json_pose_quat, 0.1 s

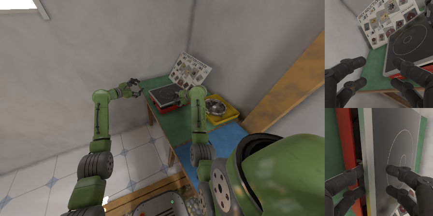R 656 -340 109, 70 9 -71, 71 9 70, 32, tips 18 -29 147, 18 19 146, -18 19 146, -18 -30 146. L 735 -82 225, 54 -79 -29, -71 -25 -66, 39, tips 18 28 147, 18 -28 147, -18 -27 146, -18 28 147. Base. Head -20 46. Camera 111 -28 648, 66 -23 -72, -33 -94 0
{"right": {"position": [0.656, -0.340, 0.109], "rotation": [0.252, 0.611, 0.695, 0.284], "gripper": 0.032, "thumb": [0.018, -0.029, 0.147], "index": [0.018, 0.019, 0.146], "middle": [-0.018, 0.019, 0.146], "ring": [-0.018, -0.030, 0.146]}, "left": {"position": [0.735, -0.082, 0.225], "rotation": [0.062, 0.523, -0.610, 0.592], "gripper": 0.039, "thumb": [0.018, 0.028, 0.147], "index": [0.018, -0.028, 0.147], "middle": [-0.018, -0.027, 0.146], "ring": [-0.018, 0.028, 0.147]}, "base": [0.000, 0.000, 0.000], "head": [-0.341, 0.798]}

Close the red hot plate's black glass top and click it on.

{"right": {"position": [0.654, -0.341, 0.094], "gripper": 0.012, "thumb": [0.018, -0.020, 0.145], "index": [0.018, 0.003, 0.142], "middle": [-0.018, 0.004, 0.142], "ring": [-0.018, -0.018, 0.144]}, "left": {"index": [0.018, -0.027, 0.146], "middle": [-0.018, -0.027, 0.147], "ring": [-0.018, 0.027, 0.146]}, "head": [-0.339, 0.798]}
